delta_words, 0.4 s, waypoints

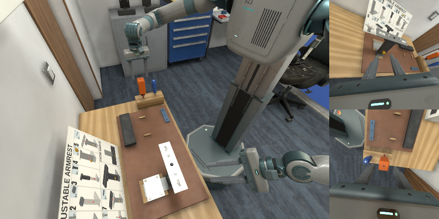R -154 560 790, 0 100 0, -95 -1 -32, 70. L 172 595 226, -80 58 16, -27 -57 78, 43. Base. Camera 809, -1 74 68, 100 1 0

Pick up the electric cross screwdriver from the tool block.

R down 88 tipaway 0 L tipaway 0
